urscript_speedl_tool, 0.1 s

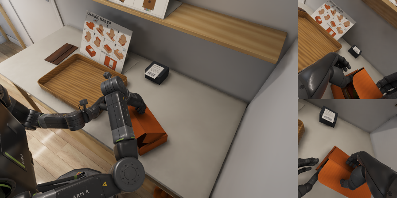R -79 721 503, -17 98 -10, 85 20 50, 53, tips 14 13 124, 21 80 125, 4 81 125, -13 81 121, -27 83 109. L -151 762 568, 93 32 15, 19 -10 -98, 18, tips 15 -29 124, 22 -62 125, 4 -62 125, -12 -64 121, -27 -60 109. Base. Camera 894, 1 78 62, 100 -1 0

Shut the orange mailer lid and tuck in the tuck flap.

speedl(in_tool([0.002, -0.005, -0.001, 0.00, 0.00, 0.00]), a=5) # right
rq_move(116) # right
set_thumb([0.000, 0.000, 0.000]) # right
set_index([0.000, 0.000, 0.000]) # right
set_middle([0.000, 0.000, 0.000]) # right
set_ring([0.000, 0.000, 0.000]) # right
set_little([0.000, 0.000, 0.000]) # right
speedl(in_tool([0.022, -0.082, -0.116, -0.71, -0.57, 0.10]), a=5) # left
rq_move(189) # left
set_thumb([0.008, -0.009, -0.002]) # left
set_index([-0.010, -0.001, 0.000]) # left
set_middle([0.000, 0.000, 0.000]) # left
set_ring([-0.010, -0.010, -0.005]) # left
set_little([0.010, 0.004, 0.000]) # left
set_base([0.000, 0.000, 0.00])
